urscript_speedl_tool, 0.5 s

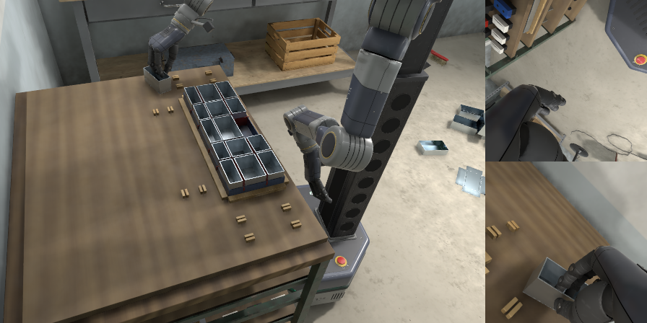R -206 637 1028, -14 98 -11, -77 -18 -61, 1, tips 15 38 124, 24 53 126, 6 54 125, -10 40 66, -22 39 59. L 344 859 805, 89 43 -13, 41 -68 61, 96, tips 15 12 123, 21 -106 124, 4 -106 125, -13 -107 122, -28 -104 102. Base. Camera 1576, 5 70 71, 100 -6 0

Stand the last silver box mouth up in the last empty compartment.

speedl(in_tool([0.001, 0.014, -0.075, 0.00, 0.00, 0.00]), a=5) # right
rq_move(255) # right
set_thumb([0.002, 0.025, -0.010]) # right
set_index([-0.003, -0.014, -0.005]) # right
set_middle([-0.002, -0.010, -0.007]) # right
set_ring([0.000, 0.000, -0.006]) # right
set_little([0.000, 0.002, -0.005]) # right
speedl(in_tool([0.000, 0.000, 0.000, 0.00, 0.00, 0.00]), a=5) # left
rq_move(0) # left
set_thumb([0.000, 0.000, 0.000]) # left
set_index([0.000, 0.000, 0.000]) # left
set_middle([0.000, 0.000, 0.000]) # left
set_ring([0.000, 0.000, 0.000]) # left
set_little([0.000, 0.000, 0.000]) # left
set_base([0.000, 0.000, 0.000])
